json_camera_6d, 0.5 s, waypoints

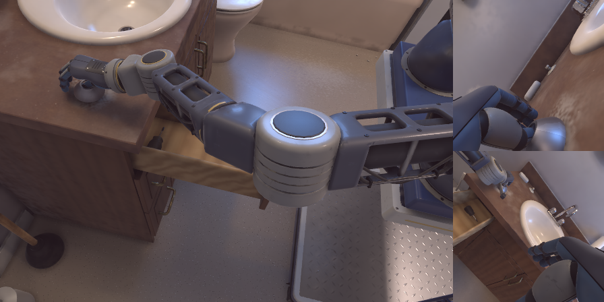R 203 -340 640, -9 52 85, -97 -23 4, 81, tips 13 -10 103, 18 89 104, 3 90 105, -11 90 102. L -317 -142 703, -63 34 70, 74 52 42, 13, tips 13 -33 104, 16 -59 108, 3 -57 110, -10 -53 106. Camera 1338, 9 -52 -85
{"right": {"position": [0.203, -0.340, 0.640], "rotation": [-0.213, 0.821, -0.530, -0.973, -0.230, 0.036], "gripper": 0.081, "thumb": [0.013, -0.010, 0.103], "index": [0.018, 0.089, 0.104], "middle": [0.003, 0.090, 0.105], "ring": [-0.011, 0.090, 0.102]}, "left": {"position": [-0.317, -0.142, 0.703], "rotation": [0.222, -0.782, 0.583, 0.741, 0.523, 0.420], "gripper": 0.013, "thumb": [0.013, -0.033, 0.104], "index": [0.016, -0.059, 0.108], "middle": [0.003, -0.057, 0.110], "ring": [-0.010, -0.053, 0.106]}}

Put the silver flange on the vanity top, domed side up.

{"right": {"position": [0.203, -0.340, 0.640], "rotation": [-0.213, 0.821, -0.530, -0.972, -0.230, 0.035], "gripper": 0.081, "thumb": [0.013, -0.010, 0.103], "index": [0.018, 0.089, 0.104], "middle": [0.003, 0.090, 0.105], "ring": [-0.011, 0.090, 0.102]}, "left": {"position": [-0.314, -0.144, 0.698], "rotation": [0.221, -0.782, 0.583, 0.740, 0.524, 0.421], "gripper": 0.022, "thumb": [0.013, -0.034, 0.104], "index": [0.016, -0.071, 0.108], "middle": [0.002, -0.066, 0.111], "ring": [-0.009, -0.064, 0.107]}}
